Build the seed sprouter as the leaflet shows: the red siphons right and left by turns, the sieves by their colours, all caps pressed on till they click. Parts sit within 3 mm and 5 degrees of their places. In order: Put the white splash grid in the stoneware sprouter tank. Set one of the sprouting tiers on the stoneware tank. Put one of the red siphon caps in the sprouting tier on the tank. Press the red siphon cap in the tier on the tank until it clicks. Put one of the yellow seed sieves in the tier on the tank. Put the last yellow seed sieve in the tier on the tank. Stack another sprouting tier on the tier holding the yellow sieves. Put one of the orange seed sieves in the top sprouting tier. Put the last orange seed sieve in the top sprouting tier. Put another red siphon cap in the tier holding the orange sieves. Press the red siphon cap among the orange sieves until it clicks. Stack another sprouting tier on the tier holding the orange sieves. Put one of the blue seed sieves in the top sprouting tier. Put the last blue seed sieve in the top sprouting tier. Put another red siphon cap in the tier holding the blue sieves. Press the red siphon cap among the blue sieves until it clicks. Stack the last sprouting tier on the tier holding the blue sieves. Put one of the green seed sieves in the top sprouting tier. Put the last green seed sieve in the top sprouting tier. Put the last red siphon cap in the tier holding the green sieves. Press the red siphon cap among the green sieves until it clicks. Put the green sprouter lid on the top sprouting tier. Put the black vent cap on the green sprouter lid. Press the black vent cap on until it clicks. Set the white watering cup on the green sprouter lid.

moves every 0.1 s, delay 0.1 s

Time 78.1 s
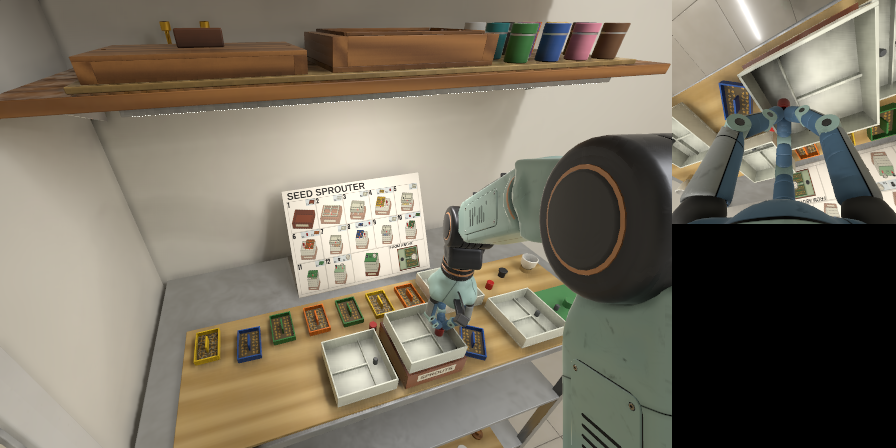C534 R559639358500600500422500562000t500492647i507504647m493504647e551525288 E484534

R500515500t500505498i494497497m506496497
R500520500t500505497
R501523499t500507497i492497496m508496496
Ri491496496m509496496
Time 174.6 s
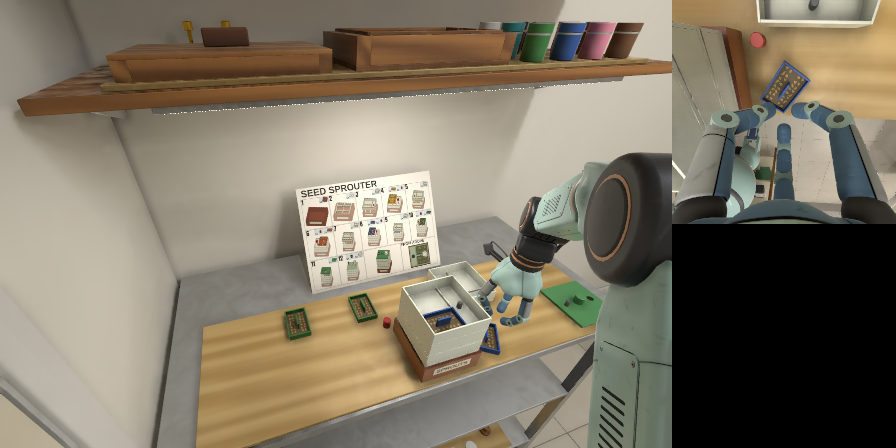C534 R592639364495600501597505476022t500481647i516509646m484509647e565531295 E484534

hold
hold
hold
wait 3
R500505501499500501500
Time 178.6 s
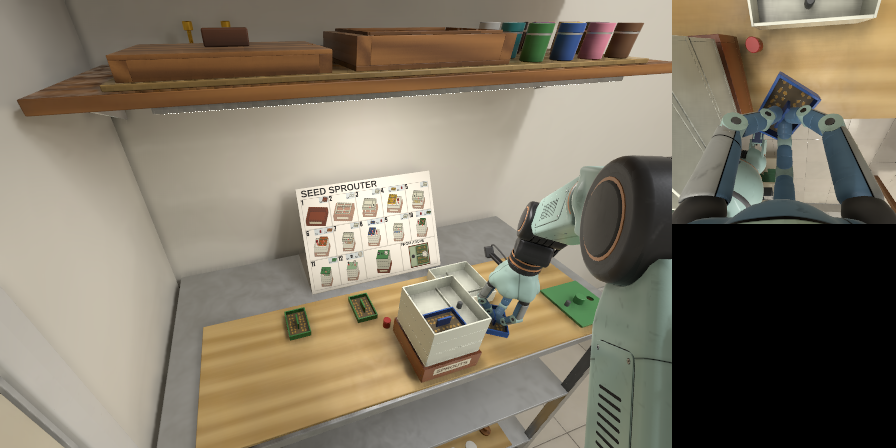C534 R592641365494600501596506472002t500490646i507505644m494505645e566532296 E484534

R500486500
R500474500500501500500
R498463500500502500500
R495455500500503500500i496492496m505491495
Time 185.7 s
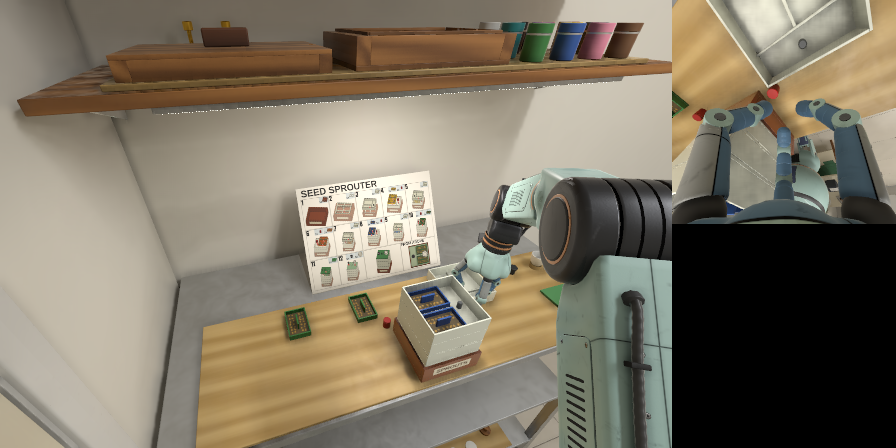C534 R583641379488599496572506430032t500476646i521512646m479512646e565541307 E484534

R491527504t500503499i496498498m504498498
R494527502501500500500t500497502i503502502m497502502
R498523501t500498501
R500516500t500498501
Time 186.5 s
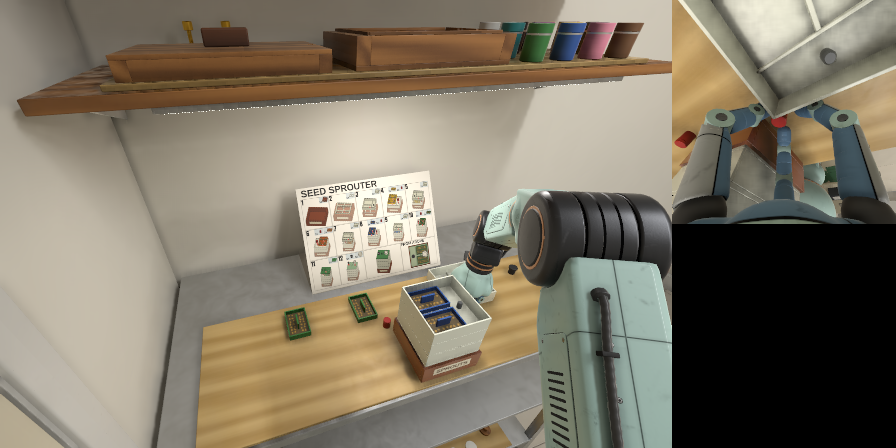C534 R579657381488599497572506430029t500477646i519511647m481511647e565548312 E484534

Rt500505500i495497500m504497500
hold
Rt500505500m504497500
Rt500505500i495497500m505497500
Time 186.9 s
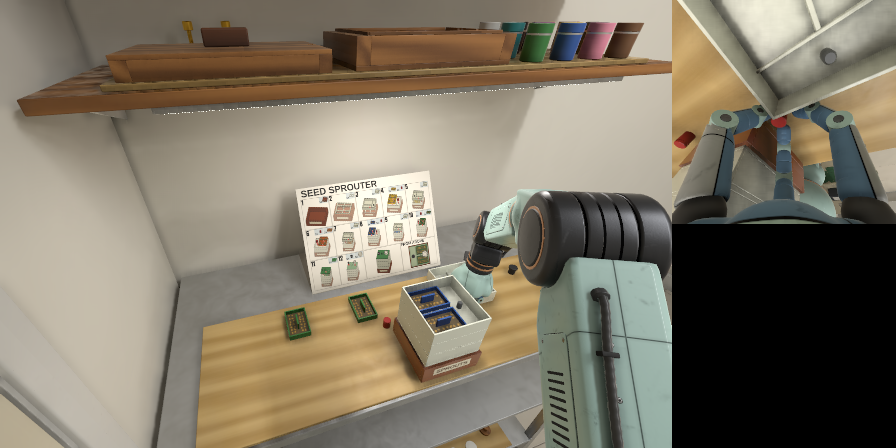C534 R579657381488599497572506430021t500481647i516509647m483510647e565548312 E484534

Rt500499500i495497500m500500499
Rt500499500i495497500
Ri495497499
Ri495497500
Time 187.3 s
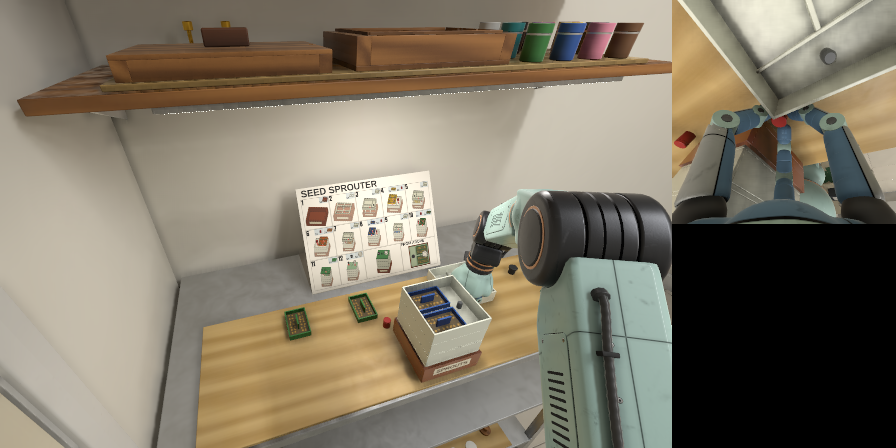C534 R579657381488599497572506430018t500481647i510506647m484510646e565548312 E484534

Ri495497500
Ri495497500m499500501
Rt500504498i497498497m503498499
Rt500505498i497498497m505497498
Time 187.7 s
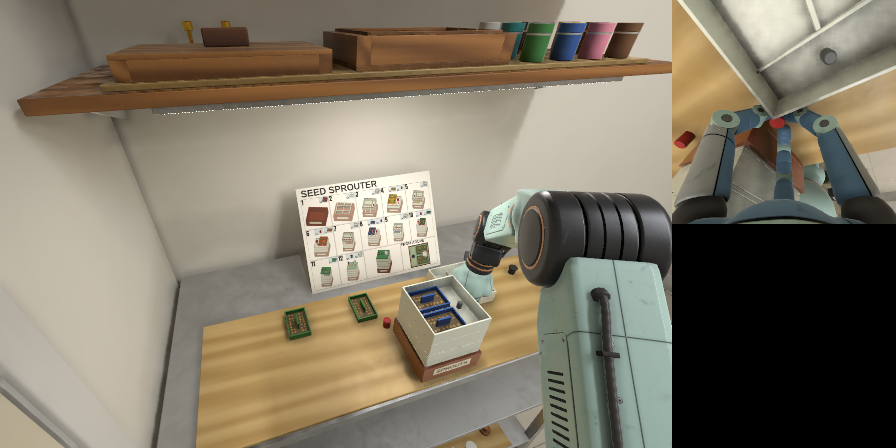C534 R579657381488599497572506430015t500481647i506503647m482510647e565548312 E484534

Rm504498498
Rt500504499i497498498m504497498
Rt500504499m505496498
Rt500505499i496498498
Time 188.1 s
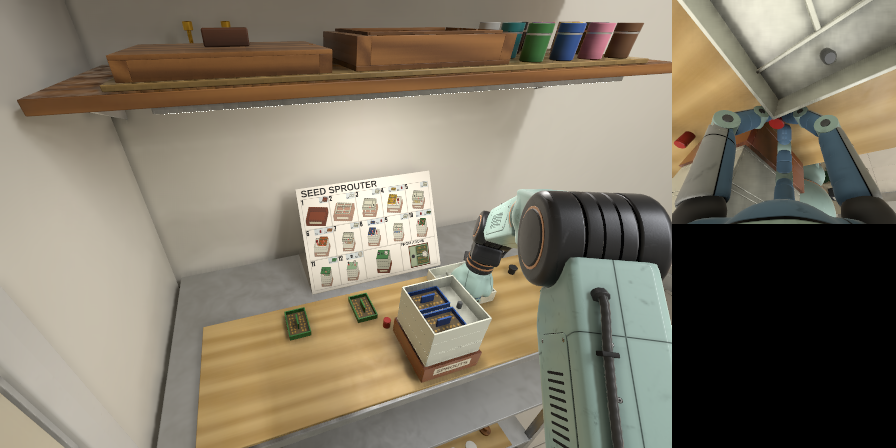C534 R579657381488599497572506430012t500483646i505503645m484510646e565548312 E484534

R500499500
R500494500
R500490500
R503488497m506496497
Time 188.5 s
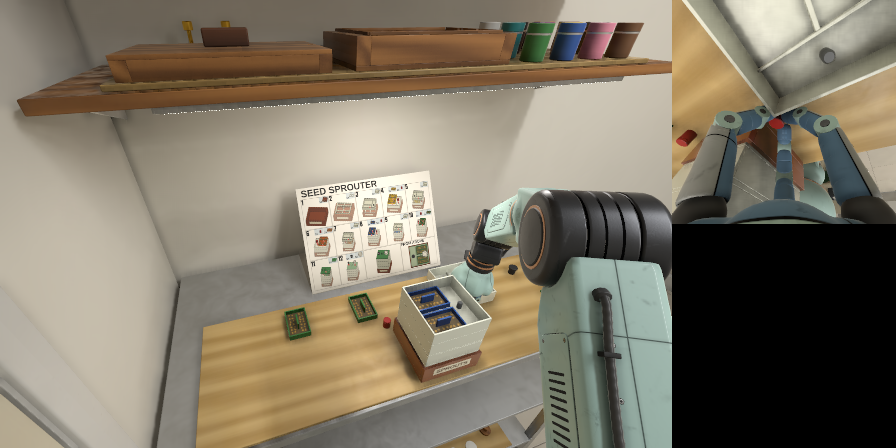C534 R579655381488599497572506431011t500483647i504503645m484510646e565547312 E484534

R506488494t500505497
R510492489m506495497
R513498486
R515501485
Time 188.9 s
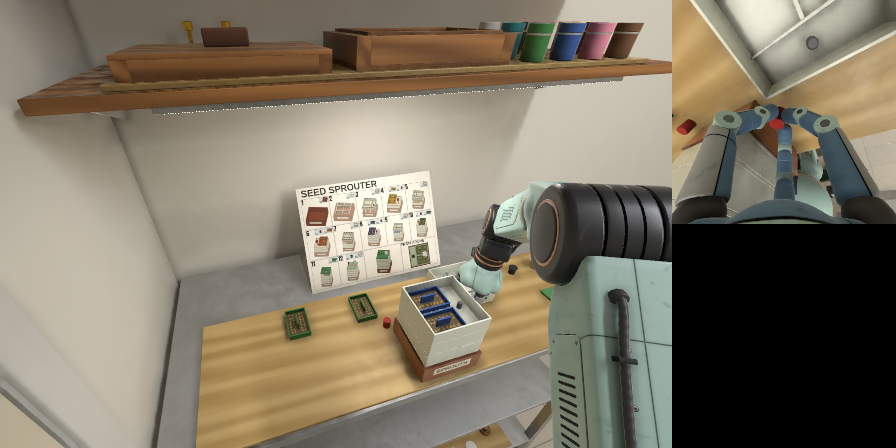C534 R582651377488599497572506431011t500484646i504503645m485510646e565544309 E484534

R515501486
R509503490i496498498
R504507495m506494497
R501509499t500505498
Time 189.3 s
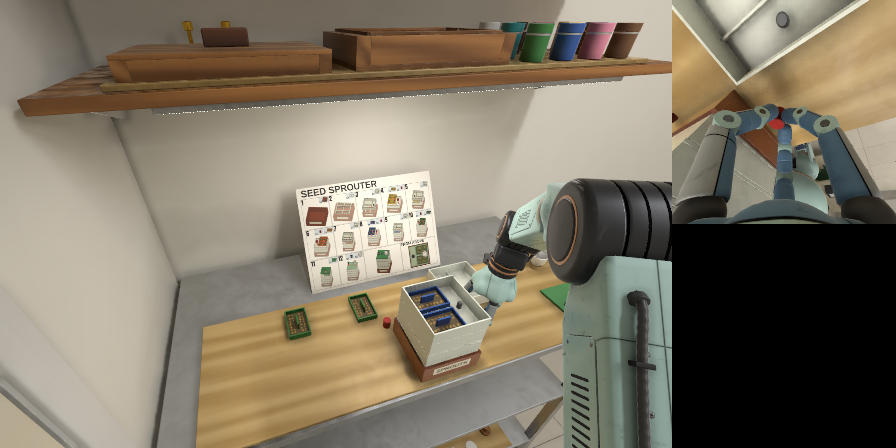C534 R587652372488599497572507430011t500484646i504503645m485510646e567542307 E484534

R501509500
R500508500
R500507500t500504498i497499498m505496497
R500505500t500501499i499500499m502499499
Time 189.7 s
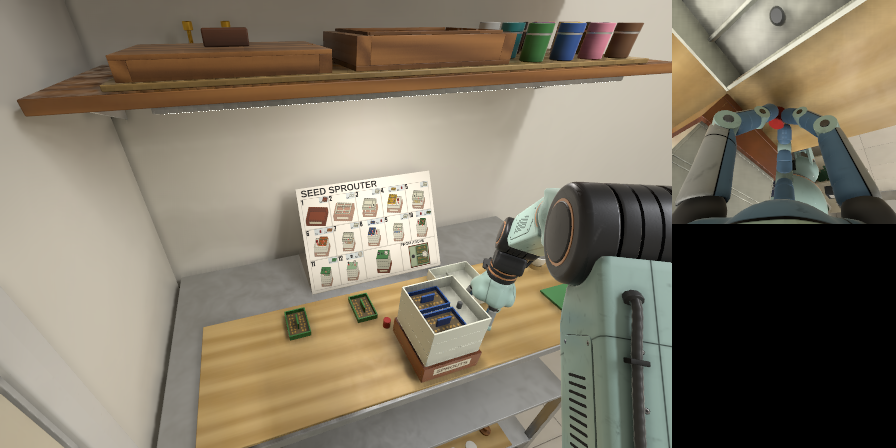C534 R587656372488599497572506430010t500484646i504503645m485510646e568543308 E484534

Rt500499500i501501500m499501500
R500500500t500497500i503502500m497501500
Rt500495500i504503500m495502500
Rt500492500i514508501m493503500
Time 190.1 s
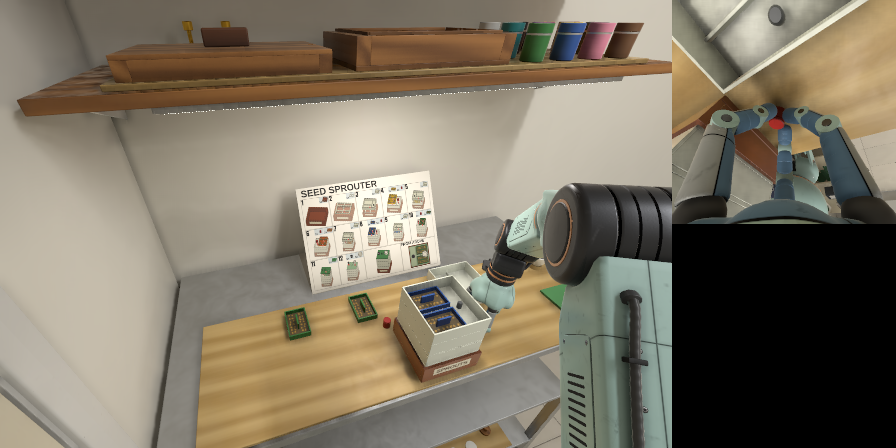C534 R587657372488599497572506430015t500481646i506504645m483511646e568544308 E484534

Rt500495500m496502500
Rt500498500i511506501m499500500
hold
hold
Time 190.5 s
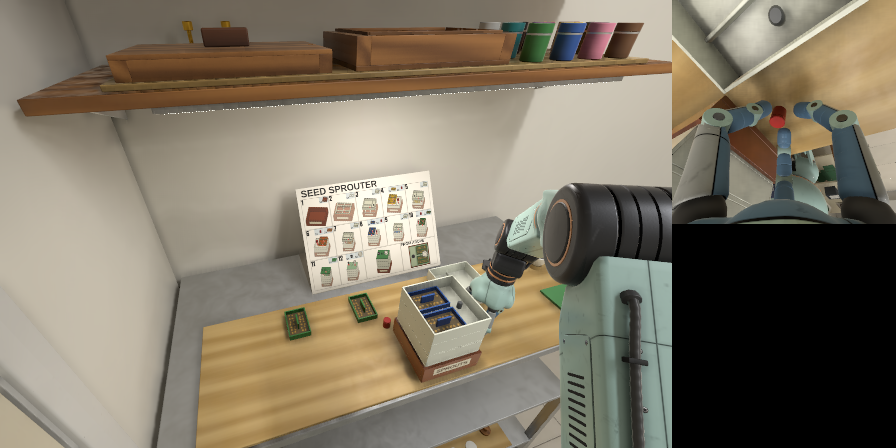C534 R587657372488599497572506430032t500475646i518511646m478513646e568544308 E484534

hold
hold
R499500500500500499500
R498500499501500496500
R496499499502500494500
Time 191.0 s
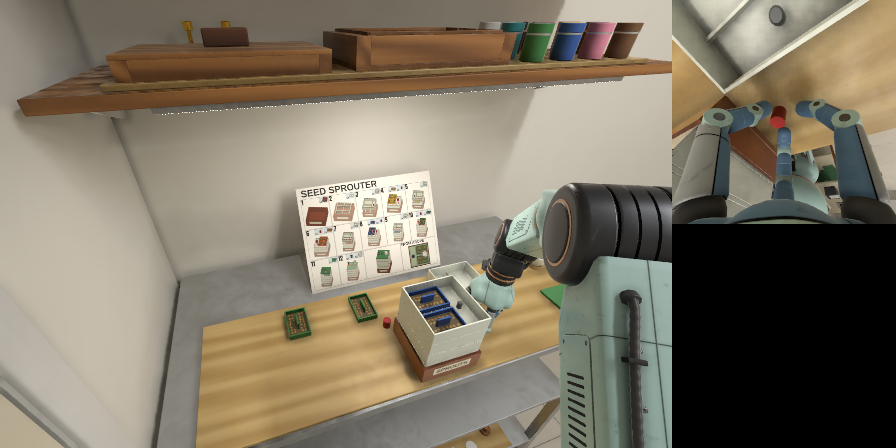C534 R587657372490599497572505430032t500476646i520512646m479512646e568544308 E484534

R495499499502500493500
R495499499502500493500
R497499499501500495500
R499499500
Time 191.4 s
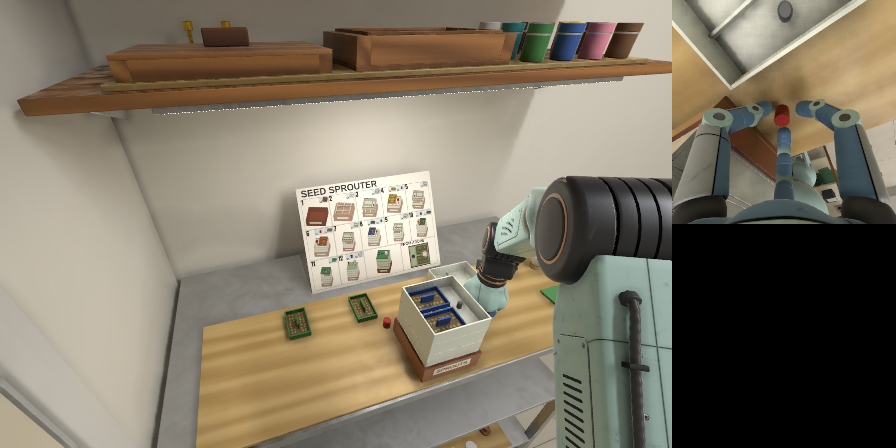C534 R585657371499600500572501431032t500476646i520512646m479512646e564541306 E484534

hold
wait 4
R499500499
R499500499500500501500t500504500i496497500m503498500
R499500500
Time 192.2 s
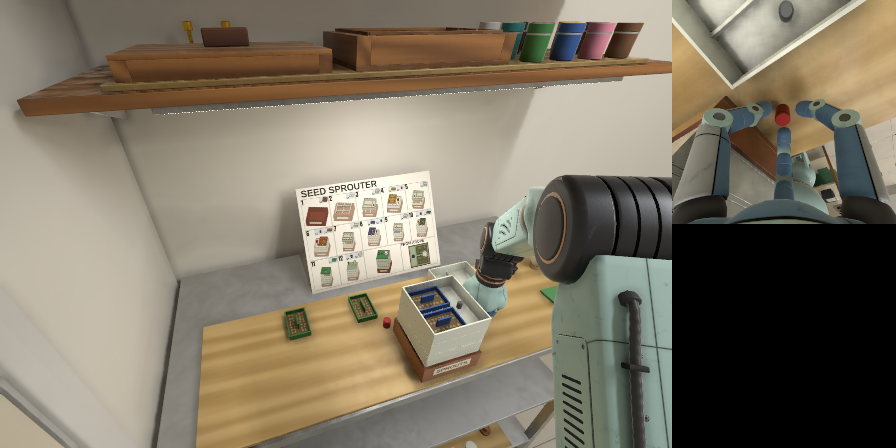C534 R585656371501600500572500431032t500476646i520512646m479512646e563540306 E484534

Rt500504500m503498500
Rt500504500i496498500m503498500
Rt500504500i496498500m503498500
Rt500504500i496498500m503498500
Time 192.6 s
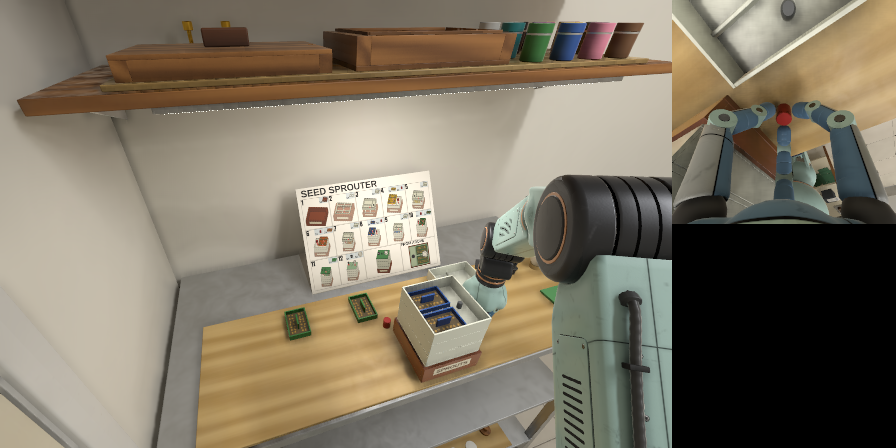C534 R585656371500600500572500431023t500481646i516509647m482510646e563540306 E484534

Rt500504500i496497500m504498500
Rt500504500i496497500
Rt500501500i499499499m501500500
Rt500503498i494497496m505497497
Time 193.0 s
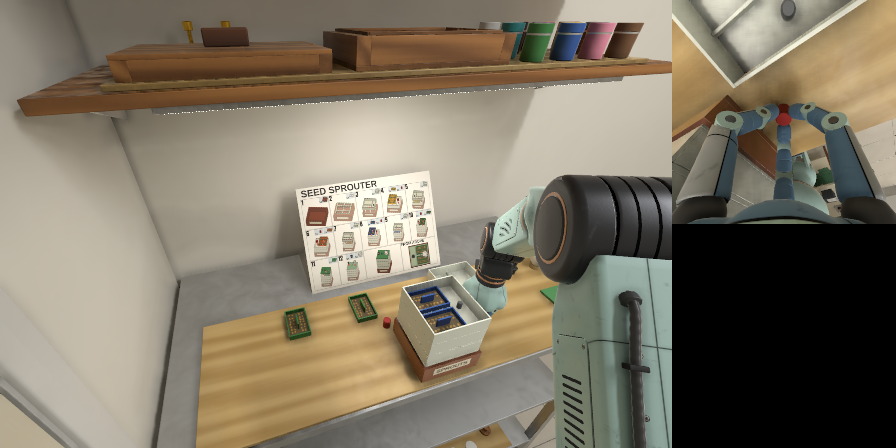C534 R585656371500600500572500431016t500485647i513507647m485509647e563540306 E484534

Rt500506496i490495494m509495495
Rt500508496i489494494m510494494
hold
hold
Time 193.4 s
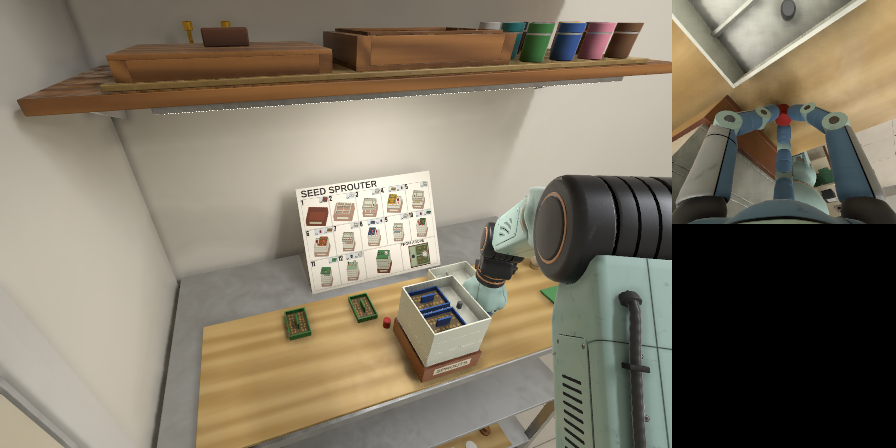C534 R585656371500600500572500431014t500485646i512507646m486508646e563540306 E484534

R500499500
R500494500
R500486500
R500475499
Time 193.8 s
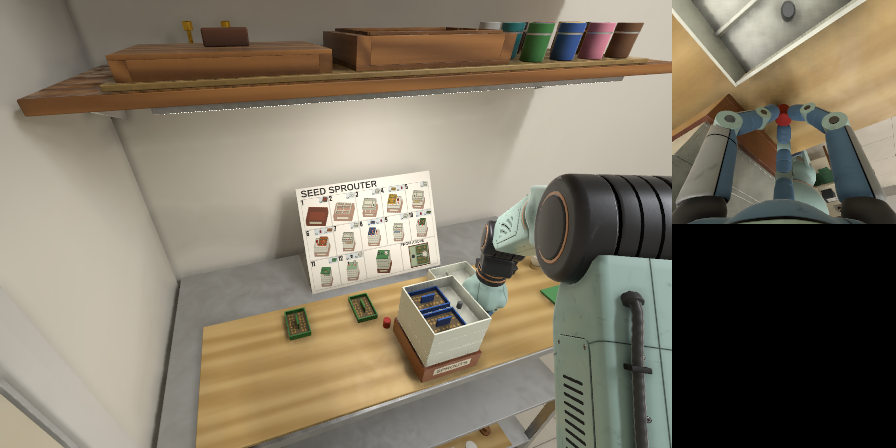C534 R585655371500600500572500431014t500485646i512507646m486508646e563540305 E484534

R500467500
R500471500
R500480500
R501490500
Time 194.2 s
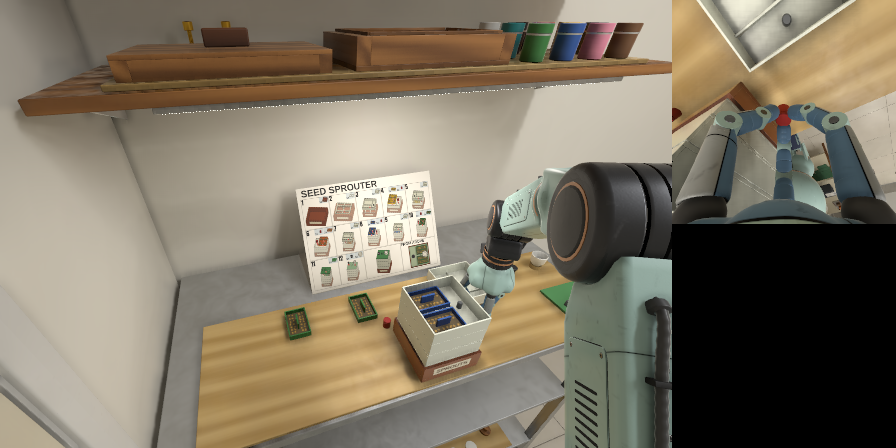C534 R585643371500600500572500431014t500485646i512507646m486508646e562535301 E484534

hold
R500500500
hold
R500499500
R500494500500499500500
R499485500
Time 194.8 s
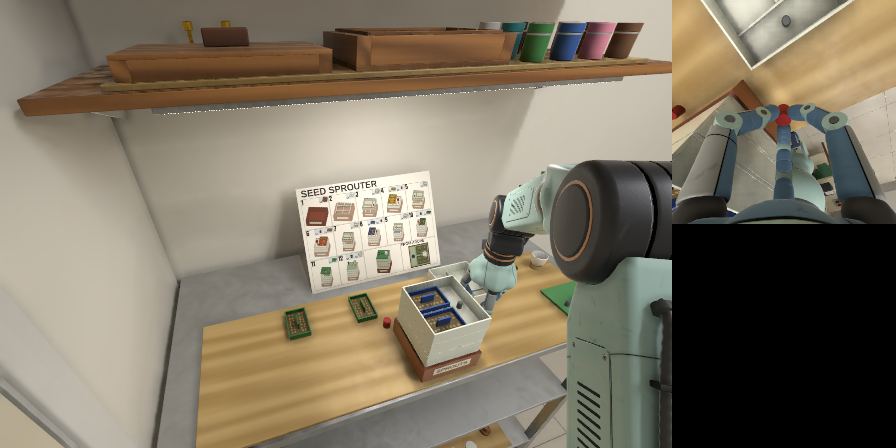C534 R585641371500600500572500431014t500485646i512507646m486508646e562534300 E484534

R498471499500496500500
R496459498500492500500
R491453495500485500500
R487454493499477500500
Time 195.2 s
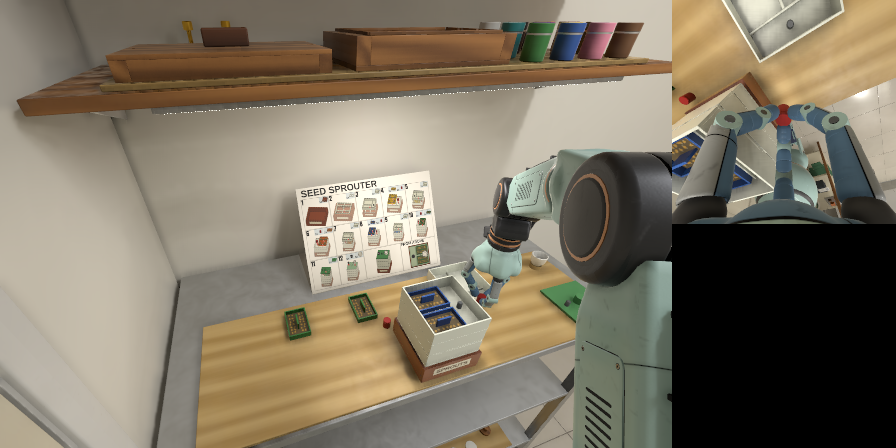C534 R584629371500600500576500436014t500485646i512507646m486508646e560530295 E484534

R484466492499471500500
R481480491499467501500
R481491490499466501500
R482497490500467500500
